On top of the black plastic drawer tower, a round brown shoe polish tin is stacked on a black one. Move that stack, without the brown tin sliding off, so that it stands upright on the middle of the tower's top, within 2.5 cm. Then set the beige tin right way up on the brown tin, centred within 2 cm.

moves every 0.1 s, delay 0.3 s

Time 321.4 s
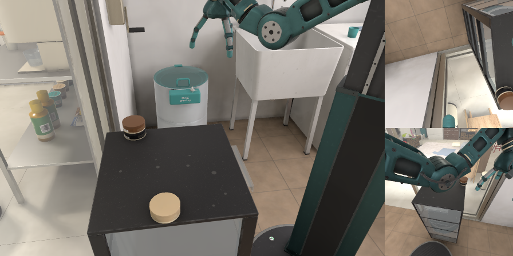C534 R523577487500600500440500420148t500416653i573542653m427542653e558550435

hold
R497501497500498500500t500506500i495497500m505497500
R492502494500494500500t500512500i490494500m510494500
R484503488501489500500t500511500i490494500m510494500
R477504483501484500500t500508500i491495500m509495500
R473505480501482500500t500506500i491495500m509495500
R472504480501481501500t500505500i491495500m509495500
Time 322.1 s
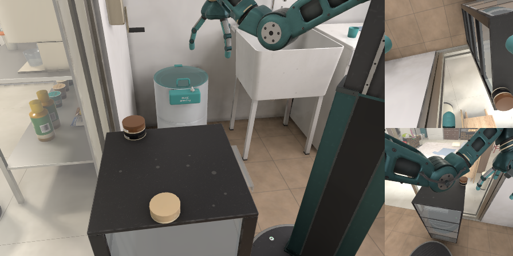C534 R519578484500600501448500415130t500427653i563537653m437537653e557551433

R472505480501481501500t500506500i491495500m509495500
R472505480501481500500t500507500i491495500m509495500
R473505480501482500500t500508500i497498500m503498500
R473505480501482501500t500508500i496498500m504498500
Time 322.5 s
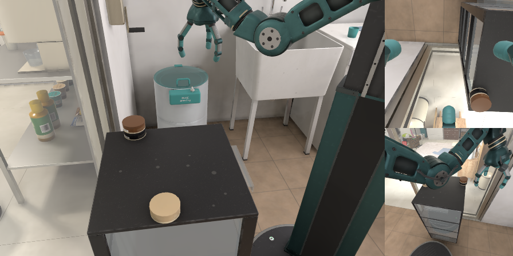C534 R509579477499600502470502405111t500433653i554531653m446531653e554552428

R473505480500481501500t500501500i499500500m501500500
R473505480500481500500t500504500i488493499m512493499
R473505481501481500500t500499500i499499500m501499500
R473505481501481501500t500504500
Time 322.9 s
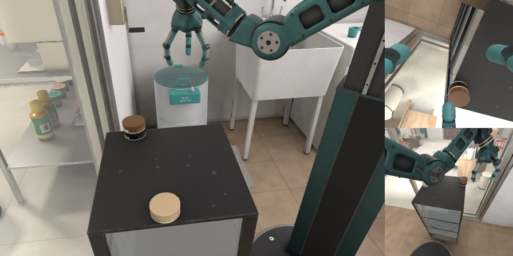C534 R497582468499600503498503400095t500443653i548528653m452528653e551552423

R472504480501481501500
R472504480501481501500
R473505481501482501500
R473505480501482501500
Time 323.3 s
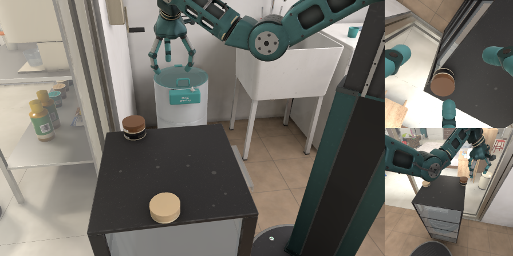C534 R483584459498600504531504405090t500446653i546526653m454526653e547550417

R472504480501481501500
R473505480501481501500
R473505481500481501500
R473505481500481501500
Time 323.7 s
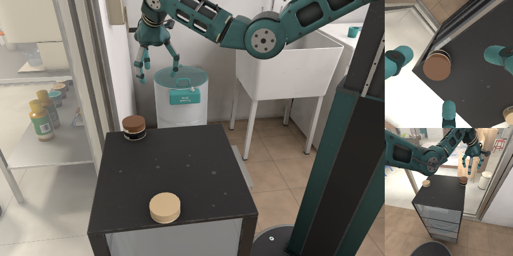C534 R472586451497600504553506415090t500446653i546527653m454527653e545548414

R477504484501484501500
R483503487501489500500
R490501492500493500500
hold
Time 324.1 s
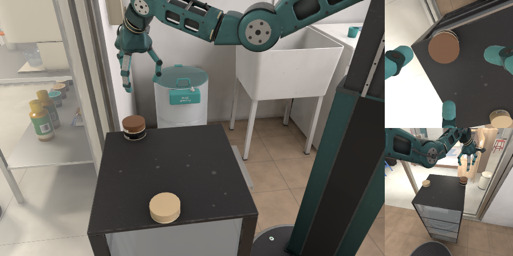C534 R460589443495600504575506434090t500446653i546527653m454527653e540543412

R500500500500500501500
hold
hold
R500502500
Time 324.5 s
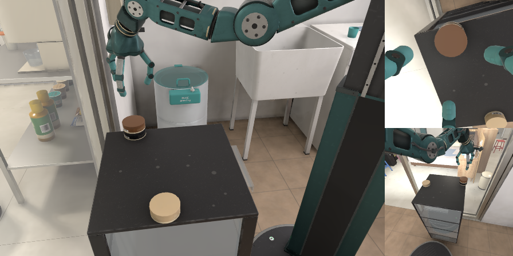C534 R457589440495600504580507441090t500446653i546527653m454527653e538540411

R500508500e500508500
R500516500e500516500
R500522500e500521500
R500524500e500521500
